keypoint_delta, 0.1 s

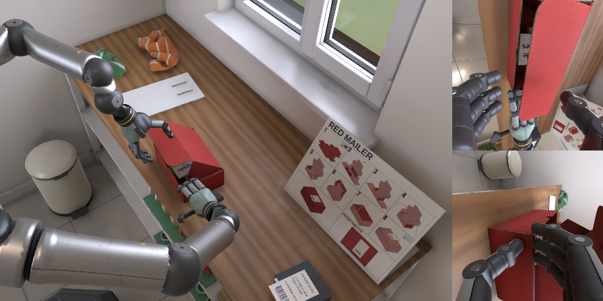R -123 1097 763, -53 41 74, -26 -91 32, 11, tips 0 -15 145, 23 14 147, 0 14 147, -23 13 146. L -214 966 840, 43 90 8, 75 -41 52, 77, tips 0 53 144, 23 -42 147, 0 -42 147, -23 -41 147. Base. Camera 1176, 0 76 65, 100 0 0

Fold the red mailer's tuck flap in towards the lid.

R499508498496493500502514494t500502499i500501500m500484493r500489497 L548460521450536495453498497t500491501i500499500m500499500r500500500 B500500500
